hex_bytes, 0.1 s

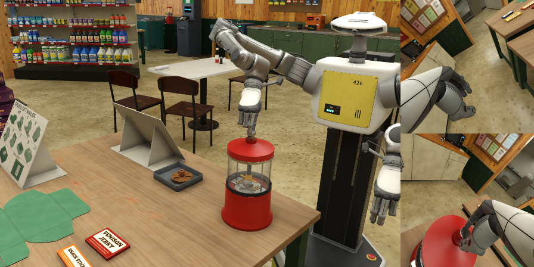R 178 438 1122, 0 100 0, -38 0 -93, 17, tips 15 27 134, 17 73 136, 7 47 80, -11 43 71. L 513 589 833, 0 100 0, 50 0 87, 30, tips 15 -27 134, 25 -73 135, 7 -74 135, -11 -44 71. Base. Camera 794, 0 37 93, 100 0 0

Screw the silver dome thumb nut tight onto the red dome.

800800800800800800DC67F88117F48007EE7F6800800800800800800800800800800800800B4E800800800800800800800800800800800800800800800
